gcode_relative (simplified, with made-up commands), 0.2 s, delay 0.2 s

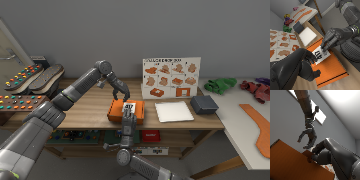R 445 41 891, 97 -9 -24, 24 -1 97, 0, tips 15 43 124, 23 53 125, 6 54 125, -10 43 56, -22 42 51. L 514 91 925, -2 16 -99, 7 99 16, 30, tips 15 -24 124, 21 -69 125, 4 -69 125, -12 -70 122, -27 -72 109. Base. Head 0 42. Camera 89 1 1408, 73 0 -69, 0 -100 0

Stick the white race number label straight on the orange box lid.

T2 G91 G1 X-0.5 Y-6.4 Z-13.6 A0.1 B0.1 C0.5 S30.6
